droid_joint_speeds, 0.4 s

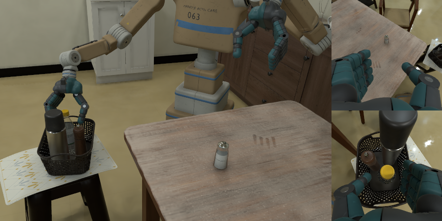R joints 36 29 55 48 -61 49, 725 -371 641, 50 26 -82, 48 -87 2, 91, tips 0 -60 180, 43 56 184, 14 56 184, -14 56 184, -43 56 184. L joints 39 60 119 57 -100 124, 596 358 1034, 65 -1 -76, -1 -100 0, 89, tips 0 59 180, 43 -56 184, 14 -56 184, -14 -56 184, -43 -56 184. Torso joints 390. Camera 1611 525 1369, -79 -37 -49, -45 89 4

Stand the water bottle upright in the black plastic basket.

[-0.18, 0.30, 0.76, 0.13, -0.44, 0.43, 0.42, 0.000, 0.000, 0.000, 0.000, 0.000, 0.000, 0.000, 0.000, 0.000, 0.000, 0.000, 0.000, 0.000, 0.000, 0.000, 0.00, 0.00, 0.00, 0.00, 0.00, 0.00, 0.43, 0.000, 0.000, 0.000, 0.000, 0.000, 0.000, 0.000, 0.000, 0.000, 0.000, 0.000, 0.000, 0.000, 0.000, 0.000, 0.000]
